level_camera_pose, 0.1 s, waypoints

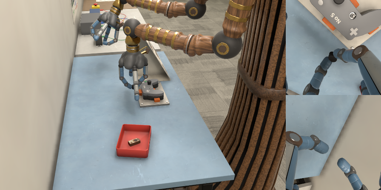R -256 551 1591, -49 82 -31, -87 -45 19, 33, tips 0 -26 163, 143 0 160, 0 26 163, -146 0 158. L -54 650 1235, -1 100 0, 99 1 14, 9, tips 0 13 177, 123 0 173, 2 -16 177, -121 0 174. Base. Camera 740, -1 49 87, 100 2 0
R436638648451582469413455519033t500500500i500500500m500500500r500500500 L486662559499600500599501514009t500500500i500500500m500500500r500500500 B500500500

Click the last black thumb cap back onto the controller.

R436638648452582470412456519033t500500501i504500496m500500499 L502663566500600500599500514000t500474482i493500504m497539470r505500502 B500499500
